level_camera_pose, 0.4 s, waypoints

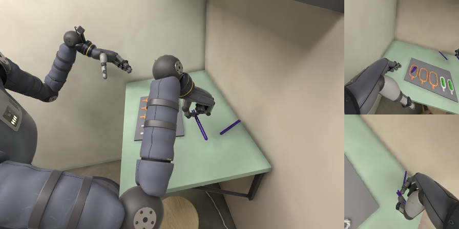R 43 399 449, -7 100 -3, 89 8 44, 0, tips 18 35 107, 19 54 108, 6 44 65, -10 42 58, -21 41 52. L -277 349 725, 38 72 -58, -77 -9 -63, 96, tips 15 12 123, 21 -106 124, 4 -106 125, -13 -107 122, -28 -104 102. Base. Camera 491, -6 65 76, 100 10 0
R511600362493600497589508544000t500500500i500500500m500500500r500500500l500500500 L431587431538572442423491437096t500500500i500500500m500500500r500500500l500500500 B500500500

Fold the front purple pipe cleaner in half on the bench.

R509596374477595520584509554000t500504498i501496498 L431587431538572442422491438096
